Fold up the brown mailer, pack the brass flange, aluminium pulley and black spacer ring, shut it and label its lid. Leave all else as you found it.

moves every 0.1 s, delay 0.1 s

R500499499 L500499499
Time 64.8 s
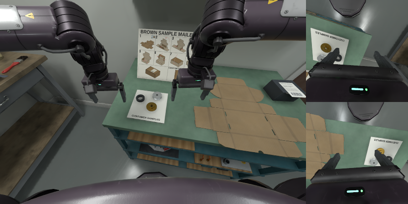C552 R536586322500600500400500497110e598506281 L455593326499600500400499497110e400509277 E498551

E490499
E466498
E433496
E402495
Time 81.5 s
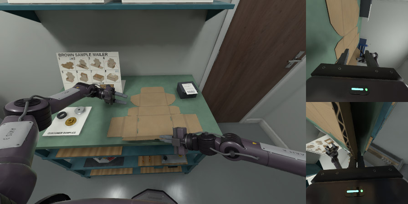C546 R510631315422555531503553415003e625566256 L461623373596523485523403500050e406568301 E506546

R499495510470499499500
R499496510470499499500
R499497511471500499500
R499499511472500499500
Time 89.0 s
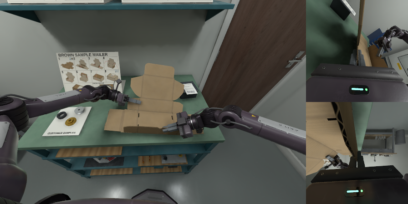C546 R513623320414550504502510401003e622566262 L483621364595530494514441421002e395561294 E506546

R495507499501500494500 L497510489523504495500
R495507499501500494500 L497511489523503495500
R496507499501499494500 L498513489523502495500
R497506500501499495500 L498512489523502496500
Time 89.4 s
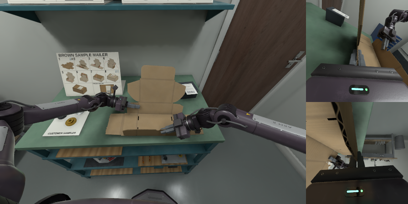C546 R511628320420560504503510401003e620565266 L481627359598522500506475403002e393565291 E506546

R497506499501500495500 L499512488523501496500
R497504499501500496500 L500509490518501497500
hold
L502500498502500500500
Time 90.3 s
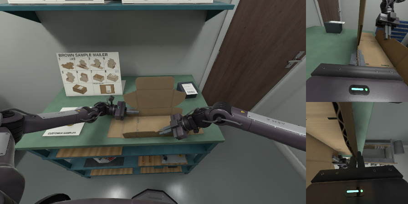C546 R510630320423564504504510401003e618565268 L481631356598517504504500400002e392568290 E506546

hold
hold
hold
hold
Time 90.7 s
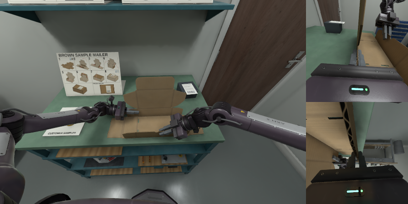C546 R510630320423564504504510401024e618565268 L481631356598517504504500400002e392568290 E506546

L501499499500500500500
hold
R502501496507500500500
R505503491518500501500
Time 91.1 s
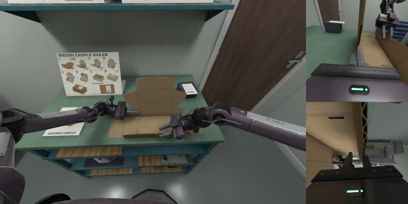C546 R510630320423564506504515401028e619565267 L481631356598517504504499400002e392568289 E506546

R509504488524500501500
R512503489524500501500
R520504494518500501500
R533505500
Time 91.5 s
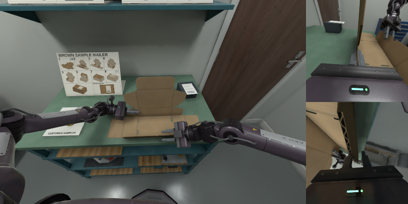C546 R518632316422557527504547412028e626566253 L481631356598517504504499400002e392568290 E506546

R541505504
R543505505
R543504507 L500499499
R542502510
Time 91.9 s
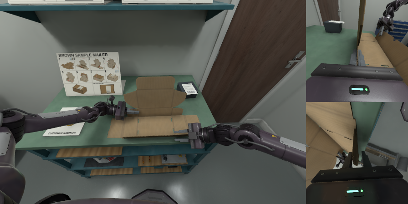C546 R537634319422557527504547412028e629563243 L481631356598517504504499400002e392568290 E506546

R531498514
R514493518e499495508
R499489520
R491488520
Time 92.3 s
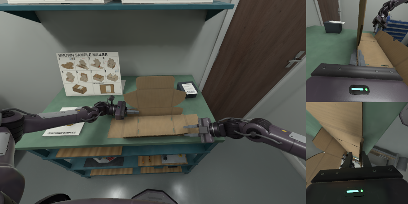C546 R543631326422557527504547412028e629560245 L481630356598517504504499400002e391568290 E506546

R485489517501501499500
R481491513501501497500
R478492509501499495500
R475494504502496493500
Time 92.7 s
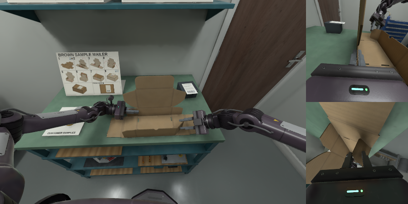C546 R535628333426562526508547412029e627560252 L480630357598517504505500400002e391568289 E506546

R473497500503494492500
R471499496505493491500
R471500493506493492507
R471502489506494493500
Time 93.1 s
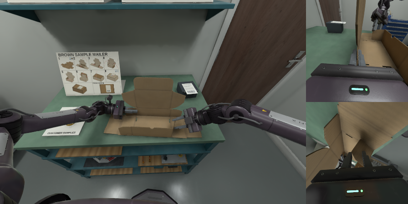C546 R527627331432570521524549416028e624559261 L479630357598517504504501400003e391568289 E506546

R475507485505494492500
R484510481505494491500
R490508484504495493500
R496504491
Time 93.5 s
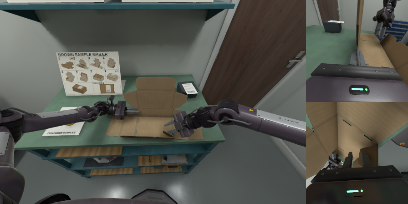C546 R519631325438576521537551422028e620560267 L481630356598518503503499400003e392567290 E506546

R500500497
hold
hold
hold
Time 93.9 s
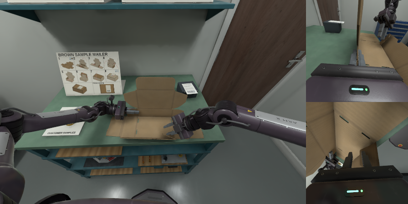C546 R518631324439576521537551423028e620560267 L481630356598518503503499400002e392567290 E506546

hold
R514477506500500500472
R529457514499501501500
R540461523494503503500e507481488
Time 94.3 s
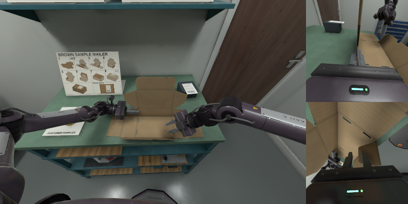C546 R525622327438576521537551422028e623556263 L481630356598517503504499400002e392568289 E506546

R546476530488506506500
R547488536484508508500
R545497540482509508500
R535503544482509508500e480497533
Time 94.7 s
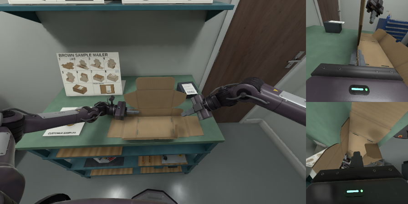C546 R546616345431572510520532407000e621554265 L481631356598518504504499400002e392568290 E506546

R524508547482508507500e467491546
R511513546483507506500e456490551
R500519542484507505500e448497550
R489526530486506503500e449510540
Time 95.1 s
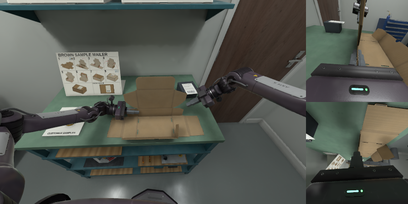C546 R551622362425566500509510401000e604550285 L481631356598518504504499400002e391568289 E506546

R475535507489505502500e467523523
R471536487493508502500e498530501
R484521478497515501500
R499505477499521499500
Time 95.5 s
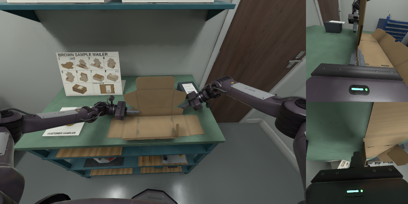C546 R542635360424564505491498400000e604560284 L481631355598517504504499400002e392568289 E506546

R503498478500522497500
R499497478499521494500
R494498480498520492500
R489498481497519492500
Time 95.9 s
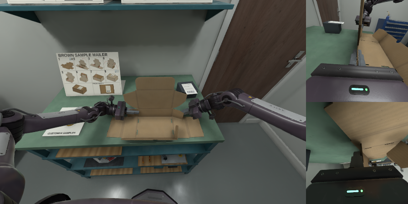C546 R540635352436572526460498408000e618564269 L481631356599517503503499400002e392568290 E506546

R486499483496519491500
R484499486496519491500e498497504
R481499489495519492500e491497514
R479499492493519492500
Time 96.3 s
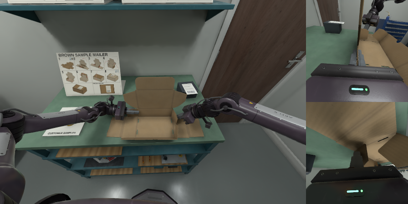C546 R533634347455581537435499424000e618563269 L481631356599517503503499400002e392568290 E506546

R478499497491519491500
R478500501492517492500
R478500506496514496500
R479499511500512500500
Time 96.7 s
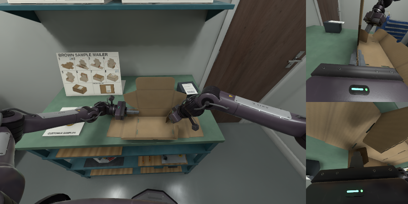C546 R525634348471588538419499441000e608563281 L481631356598517503504499400002e392568289 E506546

R482499514503509502500
R487499514504506502500
R494499508
R498499501501501501500
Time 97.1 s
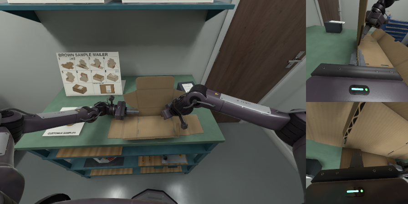C546 R519634353474586544414499450000e602565285 L481631356598517504504499400002e392568289 E506546

hold
hold
hold
R503494496
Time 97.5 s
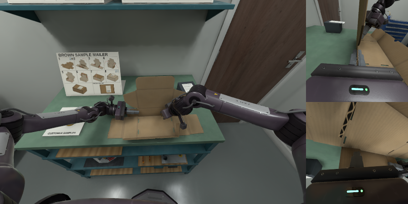C546 R519634353473586544413499450000e602565285 L481631356598517504504499400002e392568289 E506546

R507480487e508488496
R511467480
R513463477
R511468480
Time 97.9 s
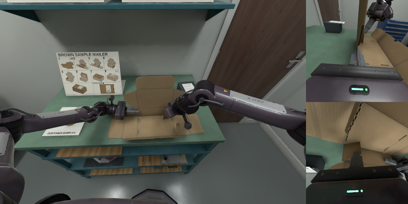C546 R523622346473585545414499450000e608559282 L481630356598517504504499400002e392568289 E506546

R506483489
hold
hold
hold
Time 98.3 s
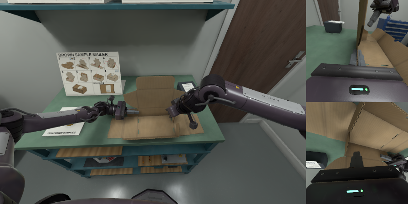C546 R524618344473586544414499450000e609557280 L481630356598517504504499400002e392568289 E506546

hold
hold
R503497495507486491538
R505496492514473482500
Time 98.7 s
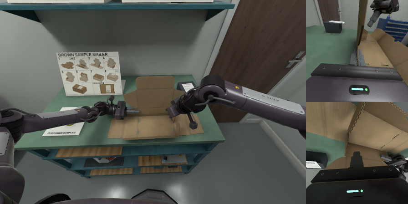C546 R524618343474585546418506443000e610557280 L481630356598517504504499400002e392568289 E506546

R506495491516470479500
R505494492516470478500e504489498
R505495492516470477500e503488497
R505495491515471476500
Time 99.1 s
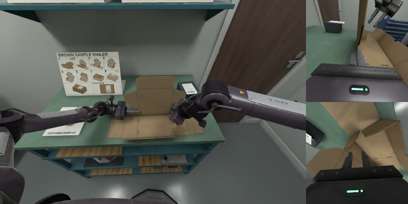C546 R526616340479581555460545420038e612553278 L481631356598517504504499400002e392568289 E506546

R505495491514471475500
R505495491513472474500
R506495491513473474500
R506496491513473473500
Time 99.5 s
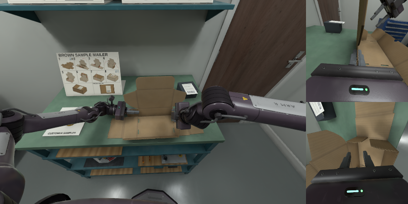C546 R529614336484576563517565426038e612549278 L481631356598517504504499400002e392568290 E506546

R506498491512473472500
R504499490511474471500e494490505
R504501490511475470500e492491507
R503503491511475470500e493493507
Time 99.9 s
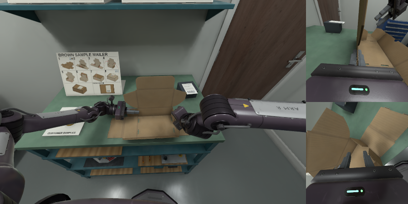C546 R531614332491569572576552460038e610545279 L481631356598517504504499400002e392568289 E506546

R502506492510476469500
R502507493509477468500
R501508494509477468500
R500510494508480470500e476495517
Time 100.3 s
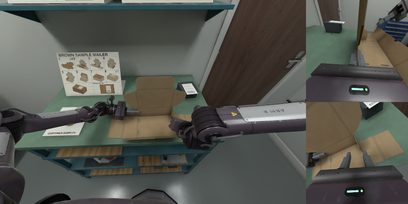C546 R531618330496562578599511497038e604543285 L481631356598517504504499400002e392568290 E506546

R500520497505488481500
R499531501
R501537501
R501534502
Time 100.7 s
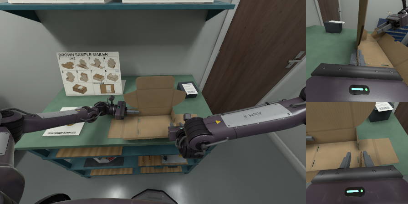C546 R531630330497560580600499504038e599545289 L481631356598517504504499400002e392568289 E506546

R500519507498500501500
R499505511495500500500
R499499513493500500500e498490500
R500498515493500500500
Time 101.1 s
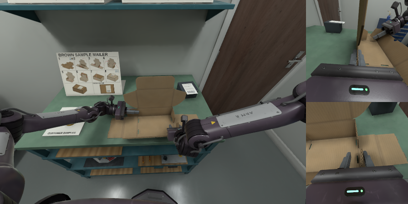C546 R531635336497566575600500504038e597542290 L481631356598518504504499400002e392568290 E506546

R500498515494500500500
R500498515495501500500
R500496515497501500500
R500495514499500500500
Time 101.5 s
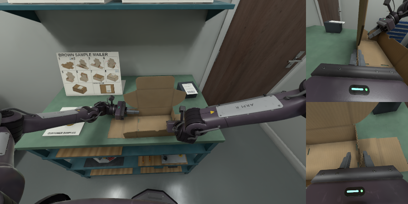C546 R531634343497571571600500504038e596539290 L481631356598517504504499400002e392568289 E506546

R500497508
hold
R501499499
hold
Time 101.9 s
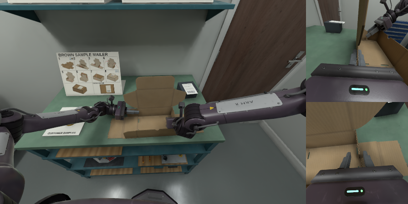C546 R531633344497571570600500504038e596539290 L481631356598517504504499400002e392568289 E506546

hold
hold
hold
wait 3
R501500499500500500462
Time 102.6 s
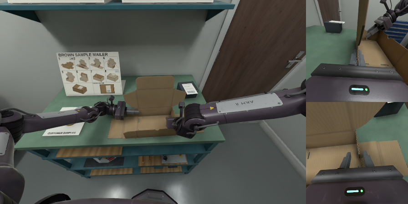C546 R531633344497571570600500504038e596539290 L481631356598517504504499400002e392568289 E506546

hold
hold
hold
hold
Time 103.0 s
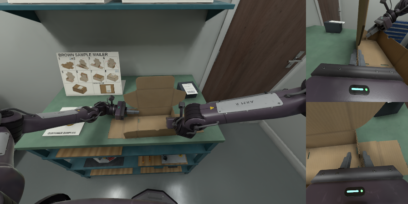C546 R531633344497571570600500504021e596539290 L481631356598517504504499400002e392568289 E506546

R501499499
hold
hold
hold
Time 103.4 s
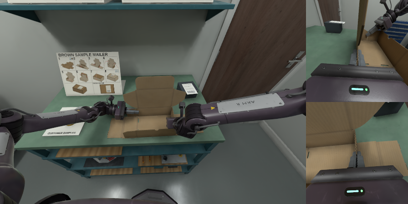C546 R531633344497571570600500505002e597539289 L481631356598517504504499400002e392568289 E506546

hold
L502499498500501500526
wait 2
R500499500
hold
